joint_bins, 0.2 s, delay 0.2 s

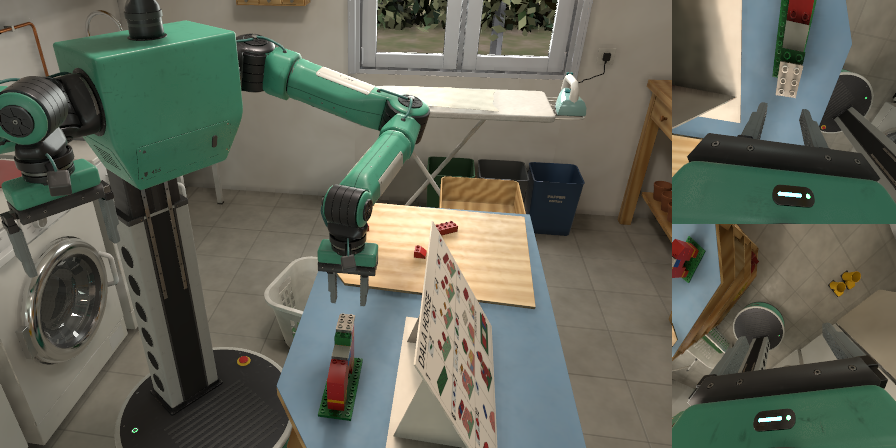R joints 124 74 -107 122 -74 98 -132, 445 -370 412, 0 0 -100, 0 -100 0, 110. L joints 74 26 -90 95 -105 85 14, 574 66 152, 0 0 -100, -83 -56 0, 49. Torso joints 780. Base. Camera 1193 -569 840, -62 60 -50, 71 71 -2

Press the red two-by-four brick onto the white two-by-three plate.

128 128 128 128 128 128 128 255 125 155 125 151 125 123 106 113 128 128 128 128
